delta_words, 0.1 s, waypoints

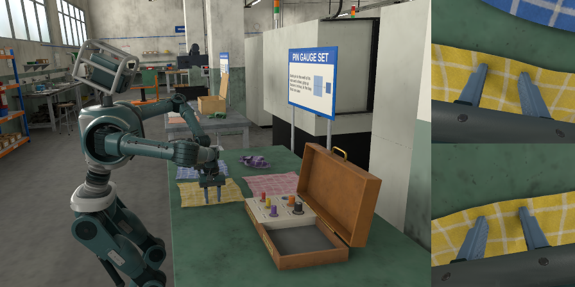R -40 619 1359, 0 100 1, -99 0 -17, 41. L -79 621 1594, 1 100 1, 99 -1 15, 41. Base. Camera 634, -1 26 97, 100 5 0

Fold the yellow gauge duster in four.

R down 5 tipaway 0 L down 3 B500501500
